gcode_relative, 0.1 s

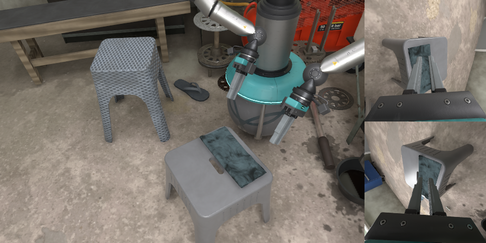R 305 26 440, 67 6 -74, -73 24 -64, 13. L 386 260 442, 66 -4 -75, 73 -23 65, 15. Camera 962 473 1158, -45 -51 -73, -69 72 -8

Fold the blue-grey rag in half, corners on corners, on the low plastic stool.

M2
